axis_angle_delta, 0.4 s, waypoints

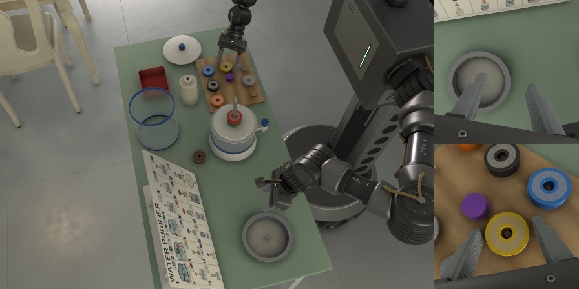R 434 -336 746, 39 51 -77, 79 -61 0, 63. L 497 348 942, 32 -13 -94, -38 -92 0, 50. Camera 750 748 2077, -12 -47 -87, -97 25 0

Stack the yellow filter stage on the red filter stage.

right position: 0.0 0.0 0.2; rotation: -0.72 0.67 0.14 0.1; gripper: 3.9
left position: 0.0 0.0 0.0
